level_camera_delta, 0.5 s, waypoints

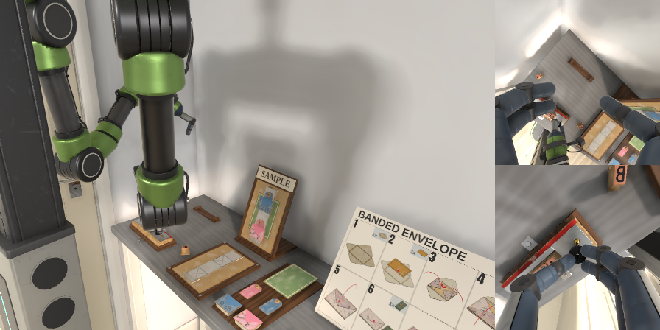R -304 662 1132, 0 100 0, 9 0 -100, 7, tips 0 -12 144, 12 13 146, -12 11 146. L -243 391 1317, 20 94 28, 97 -14 -22, 51, tips 0 34 131, 12 -33 133, -12 -33 133. Base. Camera 727, 0 36 93, 100 0 0

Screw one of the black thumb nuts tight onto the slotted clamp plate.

R511504501500500500494t500506498i500495498m500495498 L500500500500500500499t500500500i500500500m500500500 B500500500
